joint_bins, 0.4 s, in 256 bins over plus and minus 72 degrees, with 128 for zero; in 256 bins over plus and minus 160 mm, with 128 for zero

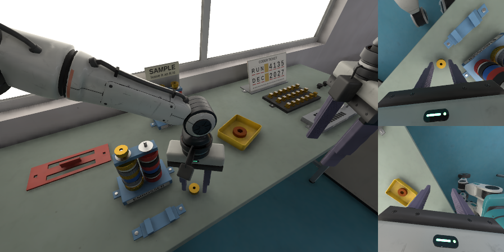R joints 140 65 -123 115 -67 94 -33, 377 -320 1052, 0 0 -100, -98 21 0, 69. L joints 111 -1 -121 93 113 -60 71, 398 -41 878, 0 0 -100, 19 98 0, 48. Torso joints 352. Base. Head -4 41. Camera 154 -6 1329, 75 -6 -66, -8 -100 0

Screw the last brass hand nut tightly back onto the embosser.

128 128 128 128 128 128 128 138 126 128 127 128 126 129 129 96 128 128 128 128 128 128
